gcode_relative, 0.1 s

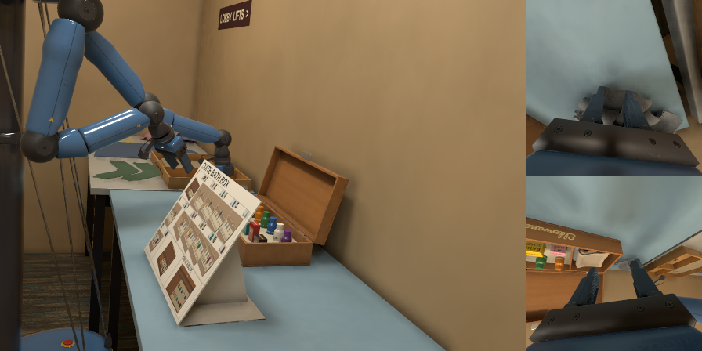R 405 -78 1010, 53 36 -77, -56 83 0, 57. L 643 220 839, 9 -7 -99, 69 72 1, 34. Base. Camera 65 -1679 1344, 36 91 -20, 93 -34 11

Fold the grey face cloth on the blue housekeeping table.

T2 G91 G1 X0.0 Y0.0 Z0.0 A0.0 B0.0 C0.0 S37.6
